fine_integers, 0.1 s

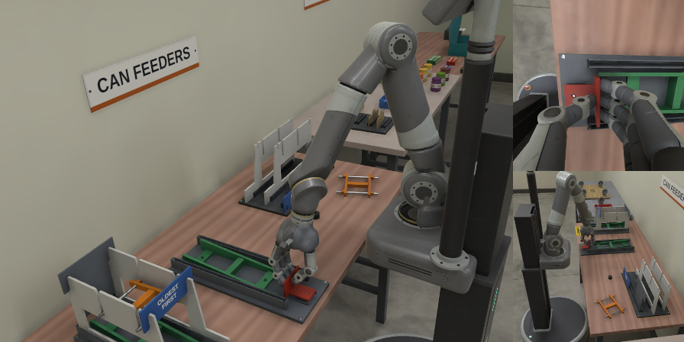R 314 291 872, 11 18 -98, 99 2 11, 0, tips 0 -14 175, 30 8 177, 0 9 177, -30 10 178. Base. Camera -256 1161 1748, 54 -70 -46, -81 -58 -7
31351,29109,87182,-21495,-22048,-3115,0,0,-1431,17495,3034,789,17711,0,900,17735,-3034,988,17756,0,0,0

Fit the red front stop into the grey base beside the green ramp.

31336,29201,86529,-21493,-22031,-3109,0,0,1273,15998,3034,-792,16932,0,-527,17039,-3034,-537,17098,0,0,1
